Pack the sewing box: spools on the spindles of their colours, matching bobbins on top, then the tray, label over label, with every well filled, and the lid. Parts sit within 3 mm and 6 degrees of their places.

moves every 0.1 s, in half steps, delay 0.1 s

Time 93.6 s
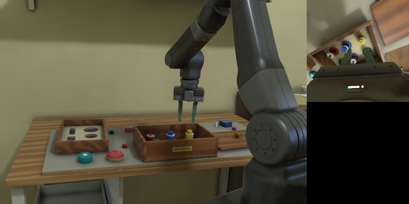C513 R534583518499600500600501490039e550461451

R586506575
R586508575
R584510574
R584514574
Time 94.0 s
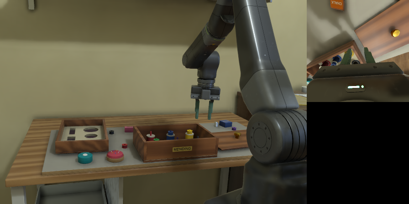C513 R552584534500600500600500490039e556466463

R584516574
R583518573
R583518573
R583518573
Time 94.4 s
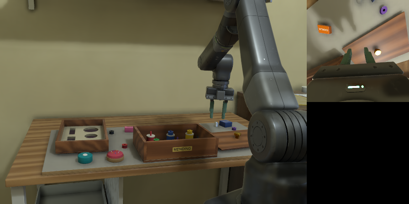C513 R570588550500600500600500490039e563474476

R582518574
R575516567
R565514557
R547508541
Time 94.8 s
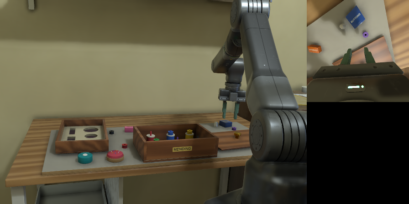C513 R588592566500600500600500490039e572485488

R529504525
R513500510
hold
hold
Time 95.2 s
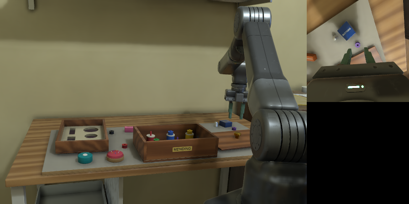C513 R595594572500600500600500490039e576491493

hold
hold
hold
R497496498
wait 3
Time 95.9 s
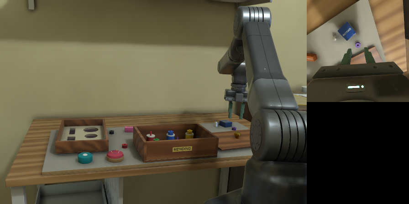C513 R595594573500600500600500490039e575491493

R500520497
R500542497
R500552497
R500546497
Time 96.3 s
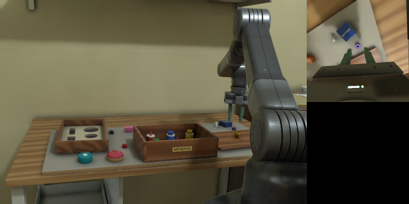C513 R595598573500600500600500490039e575493494

R500536497
R500522497
R500510497
hold
